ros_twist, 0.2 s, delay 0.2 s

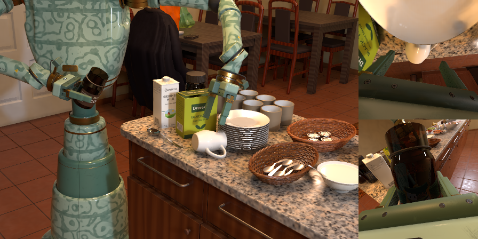R 344 137 1059, 15 96 -23, 99 -16 -1, 73. L 385 545 1012, 28 -26 -92, 88 45 14, 100. Camera 1774 534 1533, -93 -7 -36, -8 100 2

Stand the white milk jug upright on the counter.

right_twist: {linear: {x: 0.000, y: 0.000, z: 0.000}, angular: {x: 0.00, y: 0.00, z: 0.00}}
right_gripper: {position: 0.063}
left_twist: {linear: {x: 0.013, y: -0.016, z: -0.045}, angular: {x: 0.00, y: 0.00, z: 0.00}}
left_gripper: {position: 0.100}
